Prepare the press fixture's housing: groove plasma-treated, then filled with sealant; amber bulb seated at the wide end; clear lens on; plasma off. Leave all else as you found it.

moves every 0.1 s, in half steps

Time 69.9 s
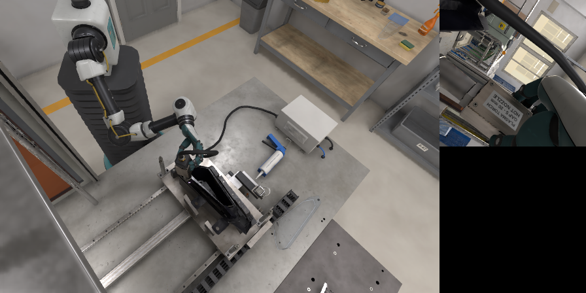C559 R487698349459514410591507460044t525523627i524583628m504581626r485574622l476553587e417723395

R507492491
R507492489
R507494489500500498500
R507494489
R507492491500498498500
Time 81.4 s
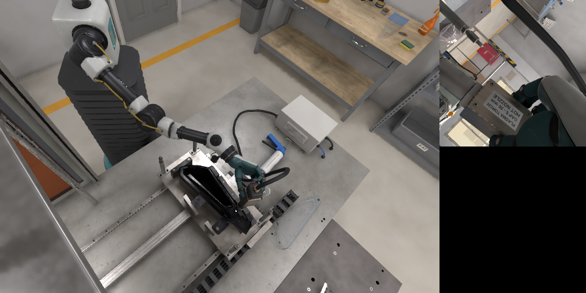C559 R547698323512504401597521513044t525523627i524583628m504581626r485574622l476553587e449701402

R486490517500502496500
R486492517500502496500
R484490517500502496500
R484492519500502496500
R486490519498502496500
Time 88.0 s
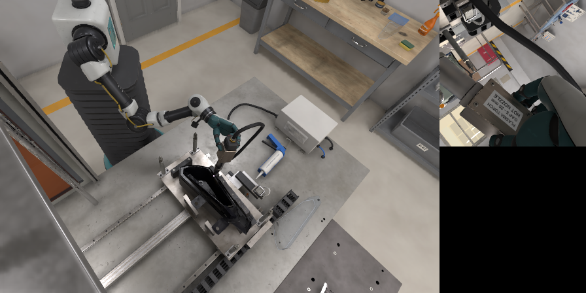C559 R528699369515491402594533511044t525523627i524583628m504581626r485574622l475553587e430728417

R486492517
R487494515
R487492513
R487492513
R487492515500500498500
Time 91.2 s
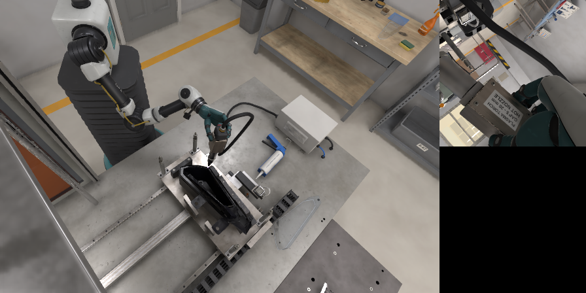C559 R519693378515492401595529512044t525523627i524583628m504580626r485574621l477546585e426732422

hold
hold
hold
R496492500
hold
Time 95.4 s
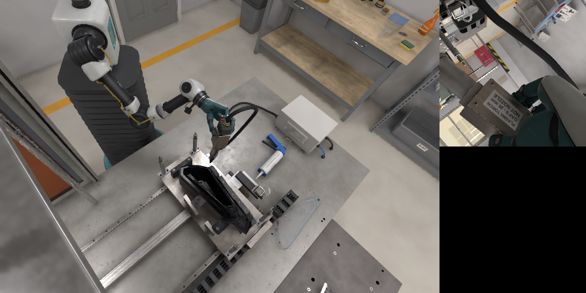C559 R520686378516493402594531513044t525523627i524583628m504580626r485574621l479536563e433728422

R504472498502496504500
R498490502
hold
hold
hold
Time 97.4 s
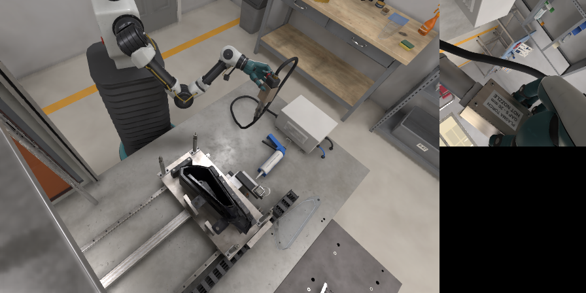C559 R572680438546494411585534542044t525523627i524583628m504580626r485574621l479536563e479726456

B532505540
B539507548
B542507552
B541507551
B538506547
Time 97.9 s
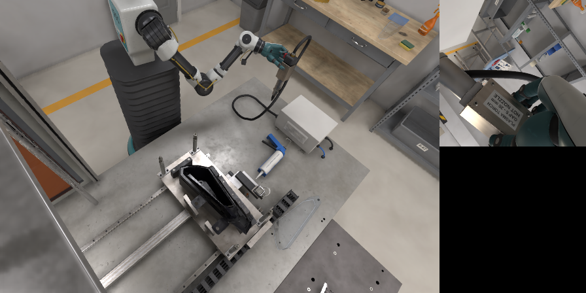C559 R598682474559494419577535553044t525523627i524583628m504580626r485574621l479536563e502726481

B531505538
B521503526
B511502514
hold
hold
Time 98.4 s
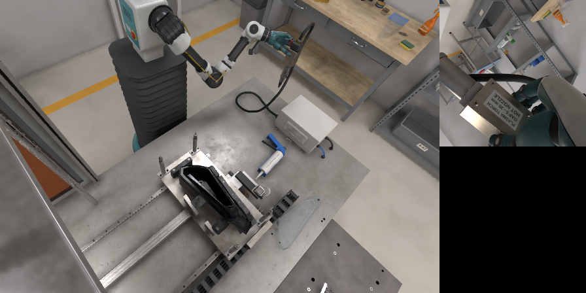C559 R609681499566494425572534561044t525523627i524583628m504580626r485574621l479536563e512726492

hold
hold
hold
hold
hold
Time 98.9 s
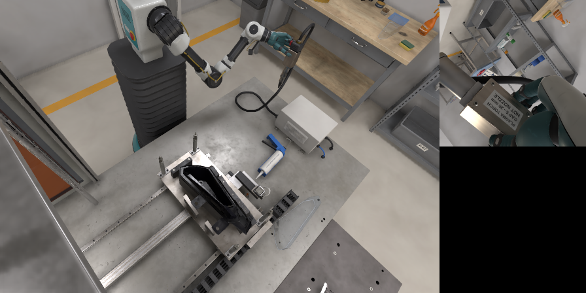C559 R609681499566494425572534561044t525523627i524583628m504580626r485574621l479536563e512726493

hold
hold
hold
hold
hold
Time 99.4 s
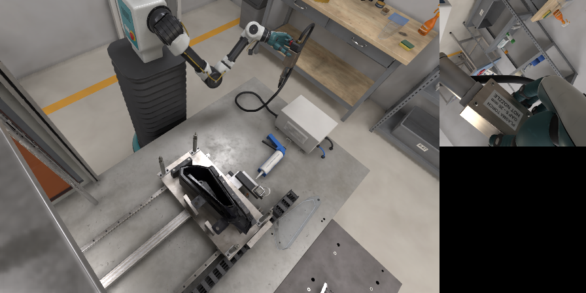C559 R609681498566494425572534561044t525523627i524583628m504580626r485574621l479536563e512726493

R495516490501494514500
R492536475501488528500
R491550463501484538500
R489550463501484538500
R491550465500484540500
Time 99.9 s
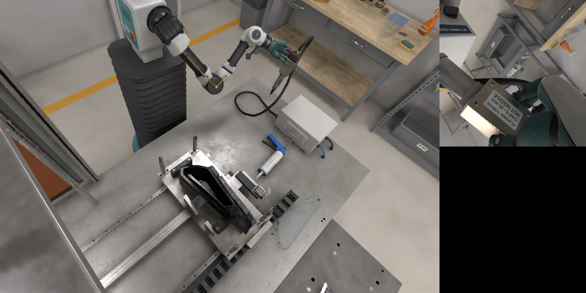C559 R608691493572509432557548567044t525523627i524583628m504580626r485574621l479536563e513724480

R491550469500484540500
R491546469500486540500
R489546469500486540500
R487544469500486540500
R485544467500486540500
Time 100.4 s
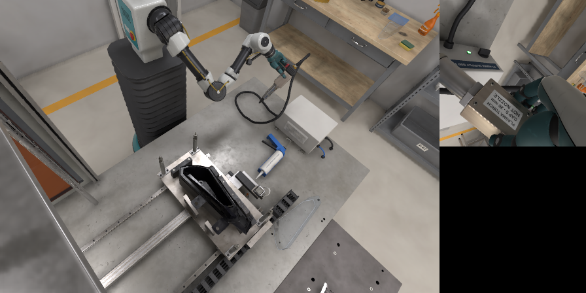C559 R607705486573534441530563572044t525523627i524583628m504580626r485574621l479536563e516716459

R485544467500488540500
R485544467500488540500
R483542468502486540500
R481542466502486540500
R477540464505486539500
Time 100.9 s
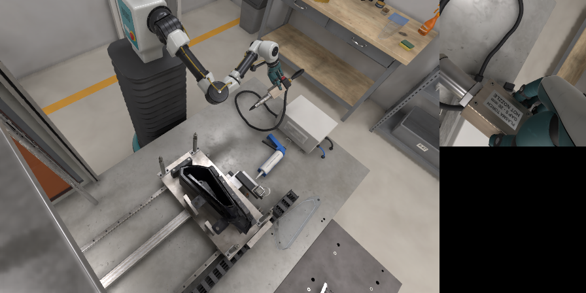C559 R603719476563559450496567574044t525523627i524583628m503580626r484574621l479536563e517701442

R475542462505484539500
R474542459507484539500
R470544459508484541500
R466544459509484539500
R464544457511482537500
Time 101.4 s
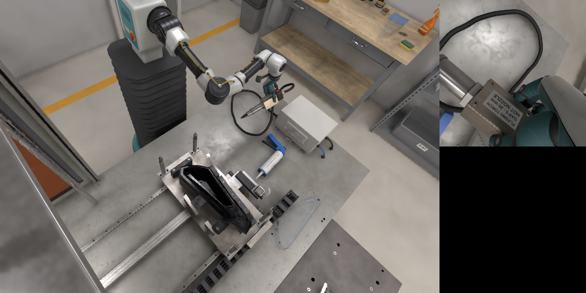C559 R596732467547580461466557575044t525523627i524583628m503580626r484574621l479536563e516686432

R460544454513482537500
R456544452517482536500
R450548449519482536500
R449550447521482532500
R446552449524482528500
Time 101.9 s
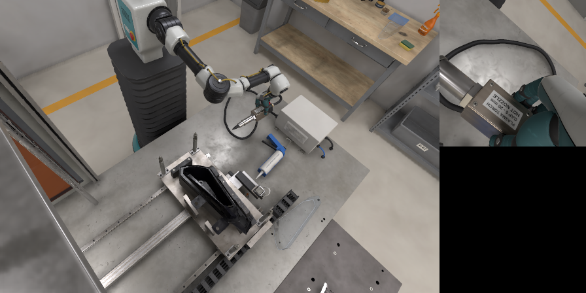C559 R585746456527594480442532575044t525523627i523583628m503580626r484574621l479536563e514678428

R446558451526482524500
R457572462520486518500
R470582477513492513500
R482558494505496507500
R492522503
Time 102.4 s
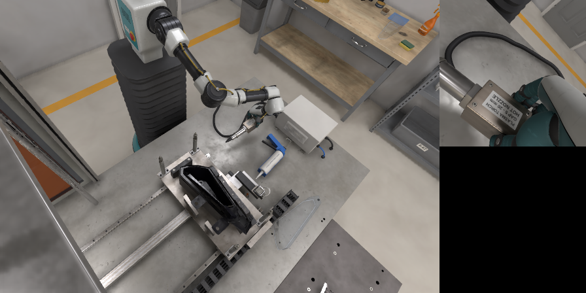C559 R578763449517598495433515573044t524523627i523583628m503580626r484574621l479536563e512690430

hold
hold
hold
hold
hold
R496494502
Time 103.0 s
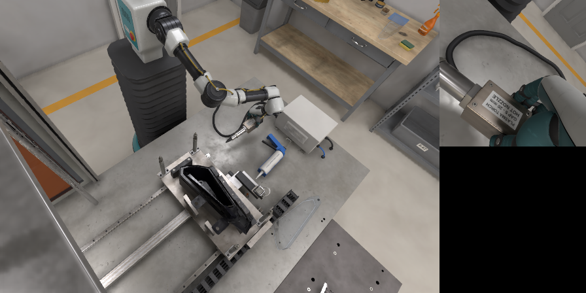C559 R578763449517598495433516572044t524523627i523583628m503580626r484574621l479536563e512691431

hold
R496492502500500502500
hold
R496492502
hold
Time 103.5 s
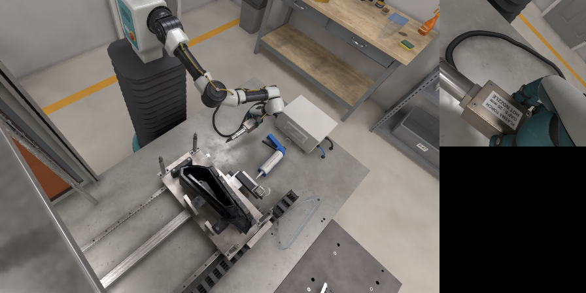C559 R578763450517598495433515572044t524523627i523583628m503580626r484574621l479536563e513691431

R496512500
R502544496498500500500
R502570498
R504572500
R500560502
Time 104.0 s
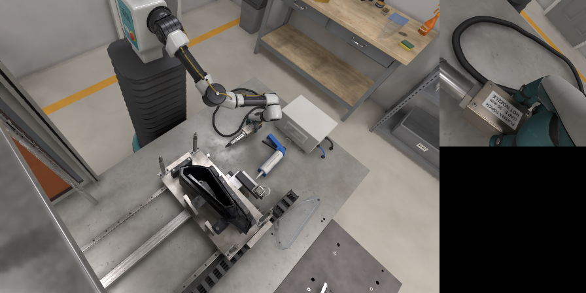C559 R579777449517598495433515572044t524523627i523583628m503580626r484574621l479536563e514702440

R498544502
R496528502
R496510502
hold
hold
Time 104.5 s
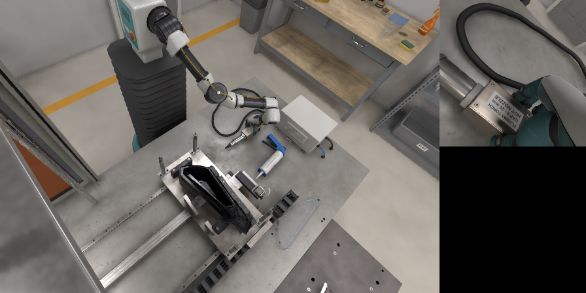C559 R580783449516598494433515572044t523523627i524583628m503580626r484574621l479536563e516707447

hold
R496498502
R496502502
R494504501
R494506499
R496506500
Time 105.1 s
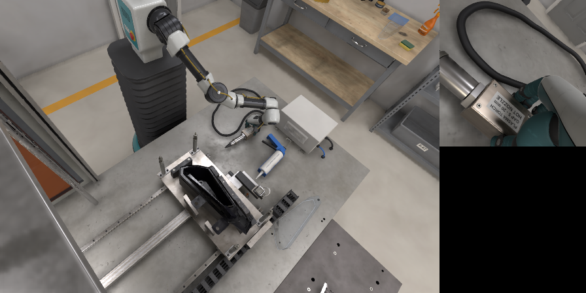C559 R580784449516599494433515572044t523523627i524583628m503580626r484574621l479536563e516707448

R496506502
R496506502
R496508502
R496492502500500500500
hold
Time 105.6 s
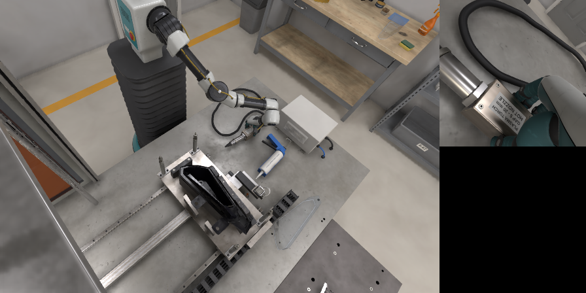C559 R579785449516599495432515572044t523522627i524582628m503580625r484573621l479536563e518707450

R496492502
hold
hold
hold
R496492502500500496500t494517497i500502500m500503500r500504500
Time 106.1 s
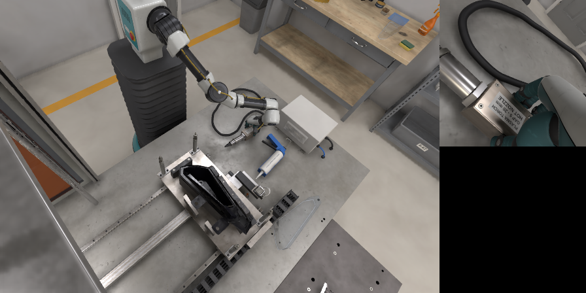C559 R579785449515599494433515572044t523522627i524583628m503580625r484574621l479536563e517707449

Rt491484498i499501500m500514501r499513501
Rt490473497i499498501m500514501r500513501
Rt493467496i499494501m501514500r501514500
R498500502t496477496m500513499r500514499
R498500502t497487497i500501500m500508499r499512499
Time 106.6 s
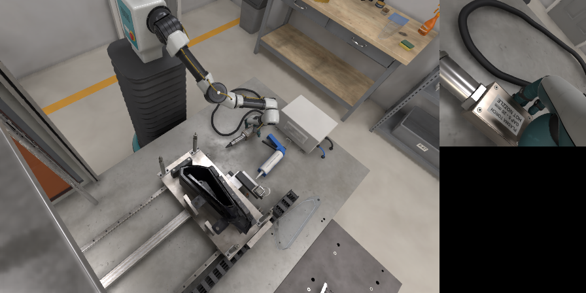C559 R579784449517598495433516572085t512492623i523584629m504600626r484593622l479536563e516707448

Rt498491497i500505499m499503499r498508500
Rt499492497i501509499r499504500
Rt498498499i500511498m500499500r501502500
Rt498505502i499511498r503501500
Rt498508503i499509498m501500500r503501500
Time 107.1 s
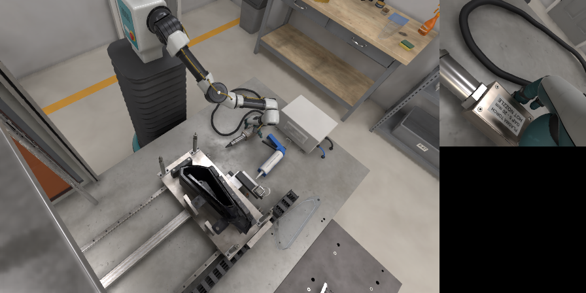C559 R580785449517598495433516572096t509483620i523593628m503602625r484602622l479536563e516707448

Rt499507502i499507498r503501500
Rt499505502i499504499
R498472502i499503499
R498428500
R498398502498506500500
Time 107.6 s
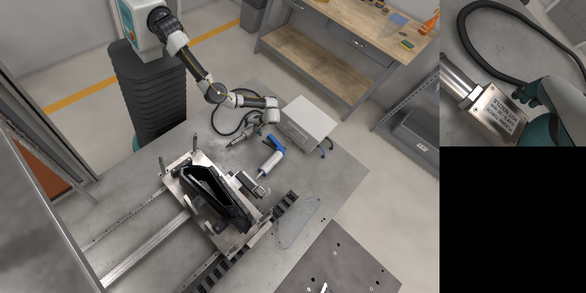C559 R580780449517598495433516572094t508492624i521601626m504602625r487603622l479536563e515705444

R499400508498514502500
R505426516498524504500
R514448521498534504500
R520464524498540504500
R522470524498542504500
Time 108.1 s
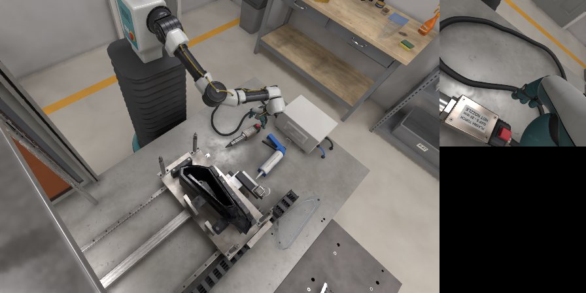C559 R582764452513598489449516584094t507492623i521600626m504602625r487603622l479536563e514695435

R522470528498542504500
R522472528498544504500
R523472530498544504500
R525472530498544502500
R525472532498542502500
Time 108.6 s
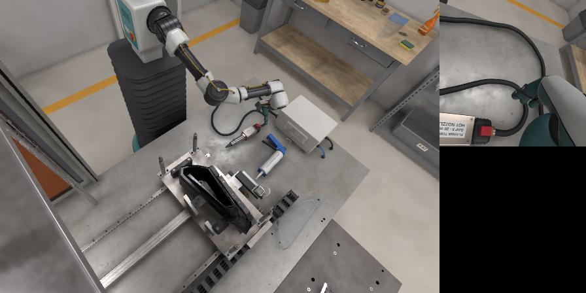C559 R588758458505599484481517597094t507492623i521600626m504602625r487603622l479536563e515694436

R525472530498542502500
R523472532500542502500
R523474532500544500500
R523472532500544500500
R525472530500544500500
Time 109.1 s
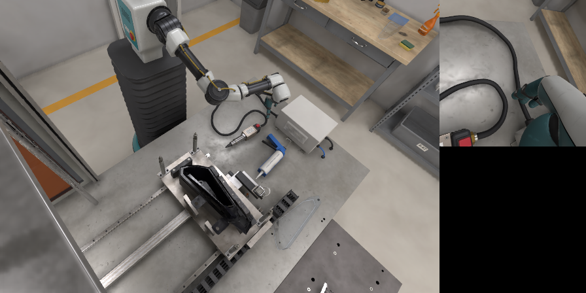C559 R594752465497598482516518597094t507492623i521601626m504602625r487603622l479536563e516694437

R525472532500542500500
R525472532500542500500
R523472532502544500500
R523472532502544498500
R521472530502544498500
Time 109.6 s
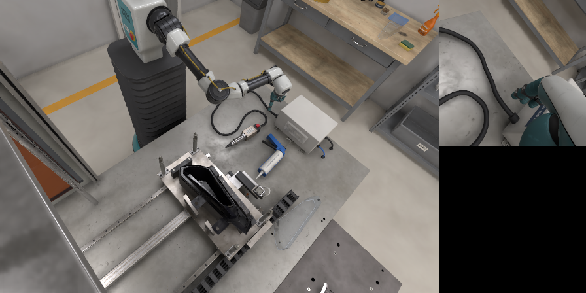C559 R601746473491599486549517585094t507492623i521601626m504602625r487603622l479536563e517697439

R519472530502542498500
R519472530504542498500
R517472530504542496500
R517472530504544496500
R515472529504542496500
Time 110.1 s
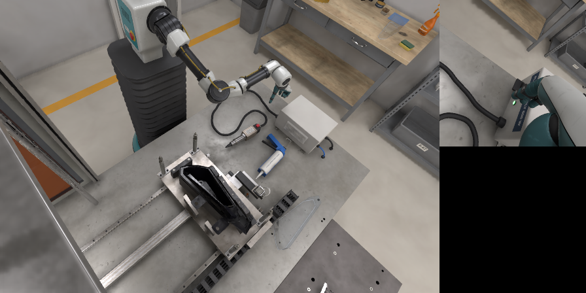C559 R606740479489599492577514563094t507492623i521601626m504602625r487603622l479536563e518700443

R515474529506542497500
R516472528507542495500
R514474525507544495500
R512472525507542495500
R510472527507542495500
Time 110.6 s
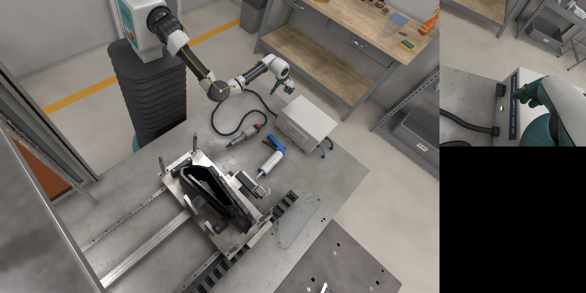C559 R610734486491600502594508533094t507492623i521601626m504602625r487603622l479536563e519705448

R508472525509542493500
R508472525509542493500
R508474523509542493500
R506474525509540493500
R504474522509540493500
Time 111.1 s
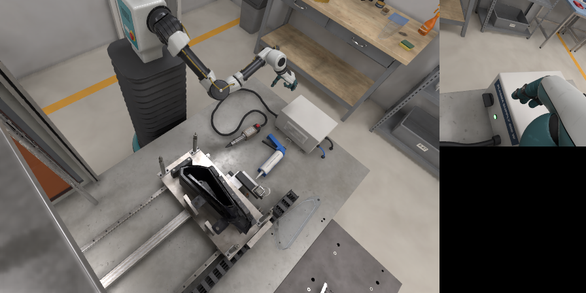C559 R613729492499599511600501499094t507492623i521601626m504602625r487603622l479536563e519710457

R504474522509540491500
R502474522509542491500
R502474522511542491500
R500472522511542491500
R500474522511540491500
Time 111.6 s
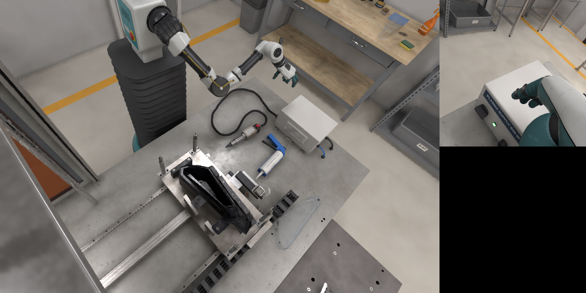C559 R614724497510598517595496468094t507492623i521601626m504602625r487603622l479536563e520715468

R498474522511540491500
R498476520511540491500
R498474520511540491500
R498474520511540491500
R496474522511540489500
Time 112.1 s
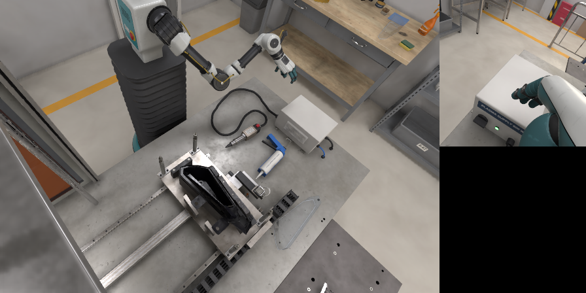C559 R615718502523595521578494438094t507492623i521601626m504602625r487603622l479536563e521718482

R496474522511540489500
R494476522511540489500
R496474520511540489500
R494474522511540489500
R494474522511540489500
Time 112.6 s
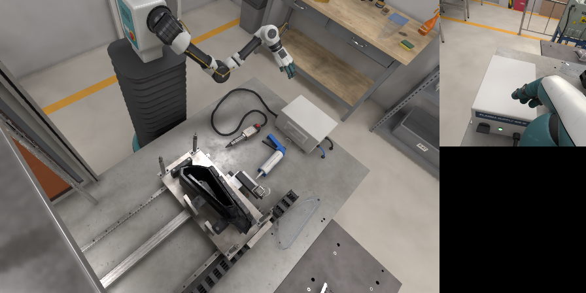C559 R615713507539590519553495415094t507492623i521601626m504602625r487603622l479536563e522717496

R494474522511542489500
R494474522509540489500
R494474522509540489500
R494478518509532493500
hold
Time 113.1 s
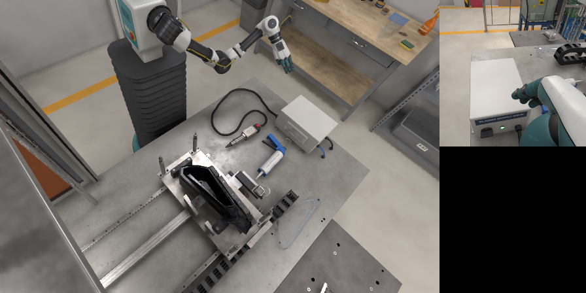C559 R615707511552585511522499403094t507492623i521601626m504602625r487603622l479536563e523712509

R498492502502506498500
hold
R496496500
hold
Rt501497499i500507497m500502499
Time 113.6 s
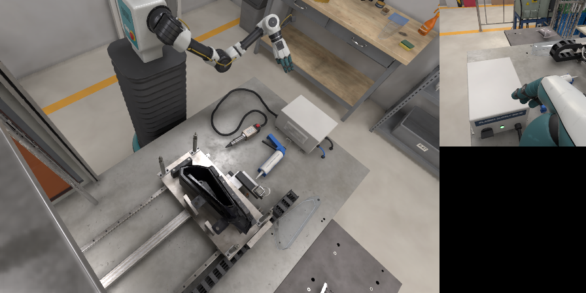C559 R615706512553584510517501401094t507492623i521601626m504602625r487603622l479536563e523712510

Rt503487496i500515494m500510496r500505498l500500506
Rt504480490i500521488m500517491r500513494l498511530
Rt506478487i500523484m500518489r500523487l493549541
Rt502484488i500514489m500517488r501518489l490583515
Rt503491492i500509492l490571492
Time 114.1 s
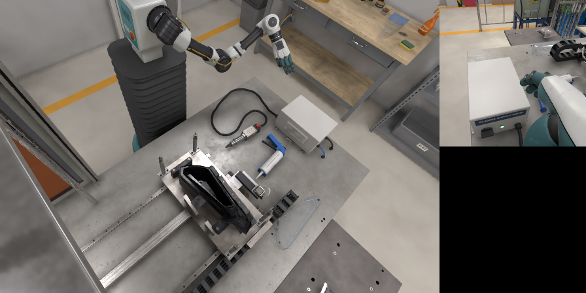C559 R615706512553584510517501402096t513467611i521626611m504624613r487624610l472585606e523712510

Rt502496496m500507495r500507494l498536482
Rt502499498l501510491
Rl501506493
B503502495
B509506485
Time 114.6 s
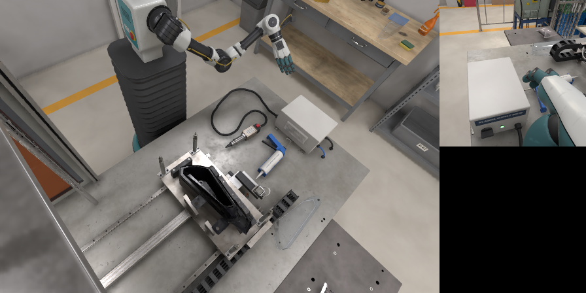C559 R615706512553584510517501402096t515464606i521630607m504630608r488631605l470624585e523712510

B516510473
B523513462
B530516452
B536520443
B540523435
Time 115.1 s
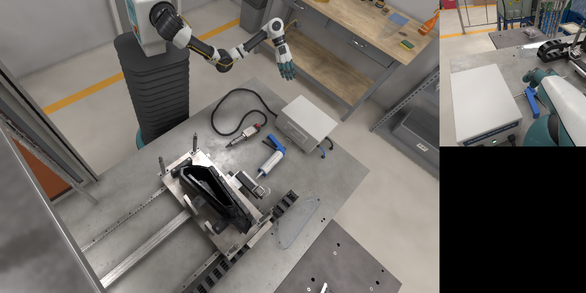C559 R617706501554584504505501400096t515464606i521630607m504630608r487631605l469625583e526712510

B544524428
B547525423
B550526419
B552527417
B552527417
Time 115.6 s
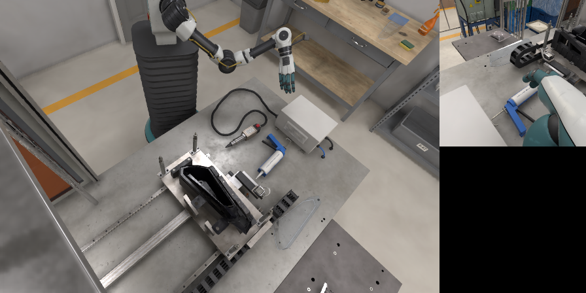C559 R618706476553584489479501402096t515464606i521630607m504630608r487631605l469625583e532712508

B552527417
B549526421
B545525426
B541523432
B538521439
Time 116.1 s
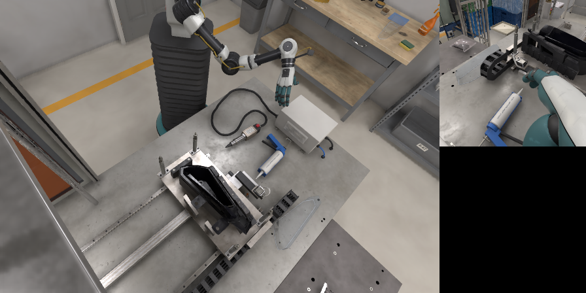C559 R611706449547584474450501413096t515464606i521630607m504630608r487631605l469625583e538712506

B532518448
B525514459
B519511469
B512507480
hold
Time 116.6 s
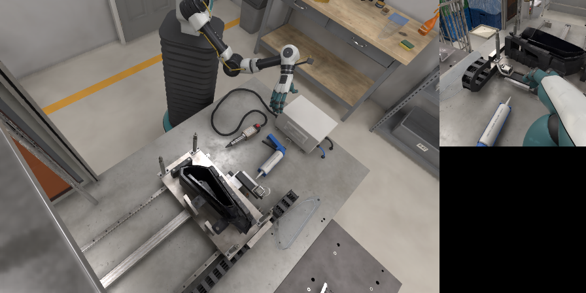C559 R605706438543584467439501421096t515464606i521630607m504630608r487631605l469625583e540712504

hold
hold
hold
hold
hold
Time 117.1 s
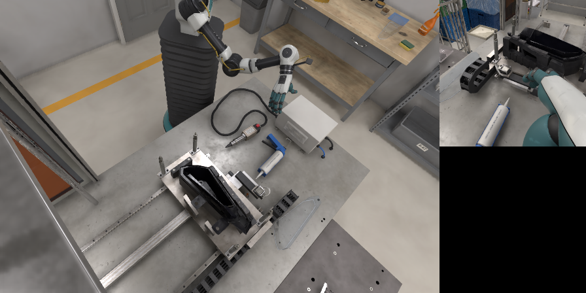C559 R604706437543584467439501421096t515464606i521630607m504630608r487631605l469625583e541712504

hold
hold
hold
hold
hold
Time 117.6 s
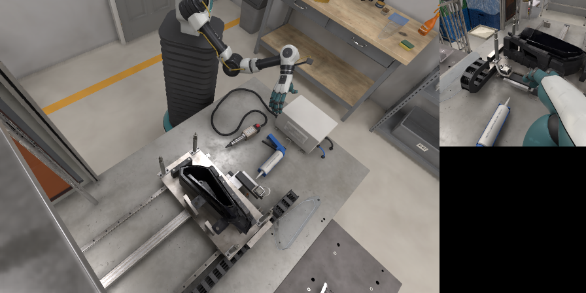C559 R604706437543584467439501421096t515464606i521630607m504630608r487631605l469625583e541712504

hold
R500502504e500506498
R498514504e500518498
R498530502e500534496
R498544502e500546496
R500554502e498554496
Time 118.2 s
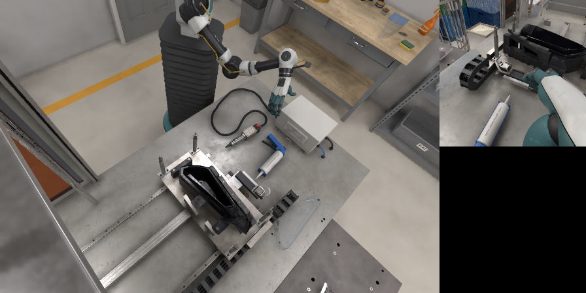C559 R604712437543584467439501421096t515464606i521630607m504630608r487631605l469625583e540717504

R500556504e498556498
R498550504e500554496
R498542504e503550494
R498540502e503548494
R498542502e503548494
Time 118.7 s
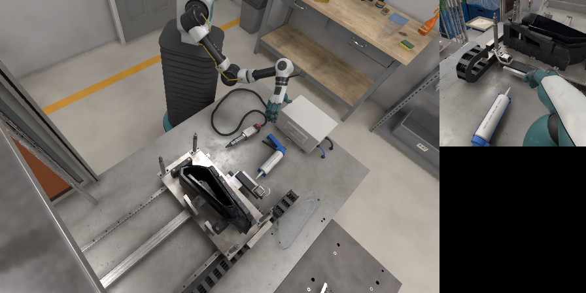C559 R604725437543584467439501421096t515464606i521630607m504630608r487631605l469625583e540731504

R498540502e503548494
R498540502e505548494
R500538502e505548494
R498542504e505550494
R498542504e505552494
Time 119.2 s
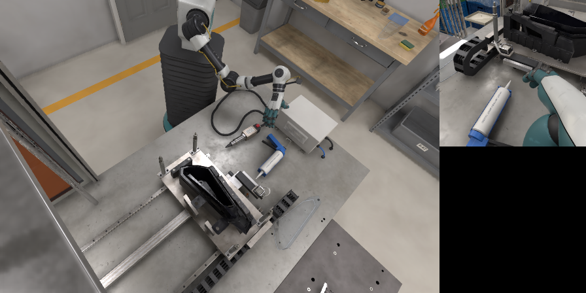C559 R604736437543584467439501421096t515464606i521630607m504630608r487631605l469625583e541743503

R498542502e505552494
R498540502e505550492
R498536502e507548493
R498524504e511544491
R498510502e509528493
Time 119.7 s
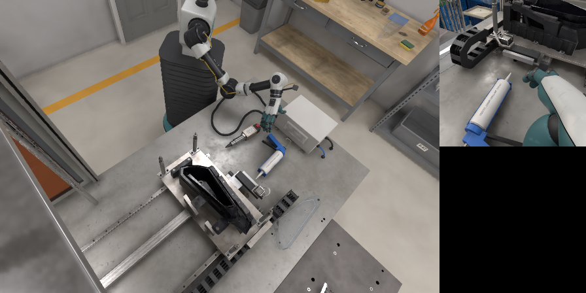C559 R604746437543584467439501421096t515464606i521630607m504630608r487631605l469625583e542755502

hold
hold
hold
hold
hold
